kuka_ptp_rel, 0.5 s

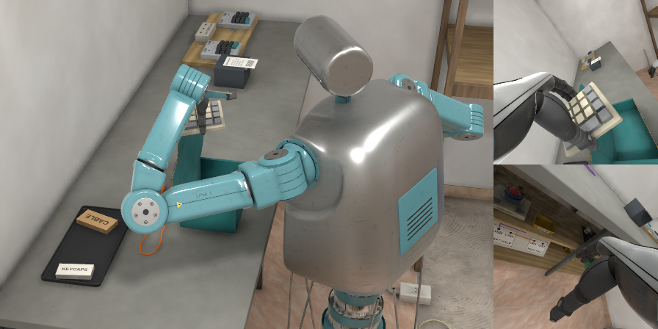R joints -35 53 11 134 22 -51 37, 332 -356 743, 0 0 -100, 100 0 0, 96, tips 15 -12 123, 21 106 124, 4 106 125. L joints 81 59 -15 135 100 -91 36, 370 190 1168, 13 -26 -96, -74 61 -27, 82, tips 14 4 125, 21 -93 126, 5 -94 125. Torso joints 244. Base. Camera -700 1307 2026, 53 -65 -54, -77 -64 1

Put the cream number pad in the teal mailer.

R: PTP_REL {A1 0.01, A2 -0.04, A3 -0.04, A4 0.08, A5 -0.09, A6 -0.08, A7 0.03}
L: PTP_REL {A1 -5.51, A2 -12.16, A3 -18.50, A4 3.17, A5 -17.93, A6 4.05, A7 -4.74}
L: GRIP(67.4)
L: SET_thumb({thumb_x 1.3, thumb_y 0.5, thumb_z 0.8})
L: SET_index({index_x -0.4, index_y -0.1, index_z 0.3})
